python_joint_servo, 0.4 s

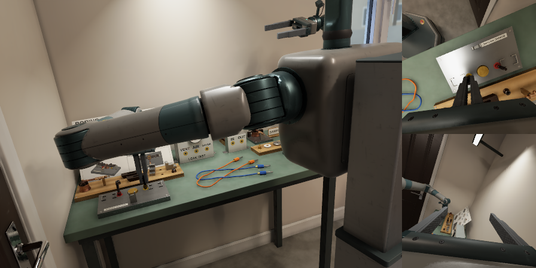R joints 58 40 6 111 -71 82 -25, 549 -246 562, 34 94 -7, 91 -30 28, 128. L joints 71 65 -77 105 -99 87 -164, 557 423 62, 0 0 -100, 39 92 0, 8. Torso joints 740. Base. Camera -408 618 546, 85 -41 -32, -46 -88 -10
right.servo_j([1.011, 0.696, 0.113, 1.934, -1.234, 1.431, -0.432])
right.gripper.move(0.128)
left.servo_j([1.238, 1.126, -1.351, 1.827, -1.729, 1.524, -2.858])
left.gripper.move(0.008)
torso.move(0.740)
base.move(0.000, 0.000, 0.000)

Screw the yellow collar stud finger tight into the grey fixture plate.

left.servo_j([1.236, 1.126, -1.354, 1.827, -1.730, 1.521, -2.910])
left.gripper.move(0.000)
